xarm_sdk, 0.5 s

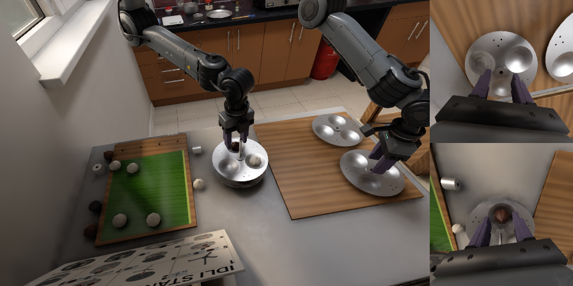R 311 -14 90, 0 0 -100, -24 97 0, 47. L 480 381 62, 0 0 -100, -87 49 0, 45. Base. Camera 755 -148 587, -67 10 -74, 20 98 -5
right.set_servo_cartesian([310.8, -13.7, 90.4, 179.9, 0.1, -166.0])
right.set_gripper_position(428)
left.set_servo_cartesian([479.8, 380.6, 62.2, 179.9, 0.2, -119.4])
left.set_gripper_position(407)
base.move(0.0, 0.0, 0.0)

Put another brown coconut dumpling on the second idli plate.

right.set_servo_cartesian([341.5, -101.9, 118.2, 180.0, 2.5, -186.7])
left.set_servo_cartesian([479.8, 380.5, 62.2, 179.9, 0.2, -119.5])
base.move(0.1, -0.1, 0.0)
